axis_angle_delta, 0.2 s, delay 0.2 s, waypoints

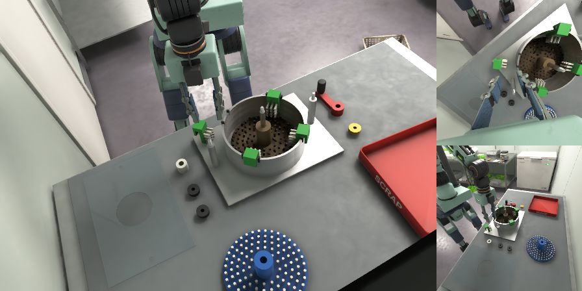R 486 23 1007, 0 0 -100, 6 100 0, 42. Base. Camera 1020 76 1578, -60 -5 -80, 11 98 -14

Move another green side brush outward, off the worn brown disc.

position: 6.6 5.4 1.2; rotation: 0.01 0.00 1.00 44.6
base: 0.0 -0.1 0.0
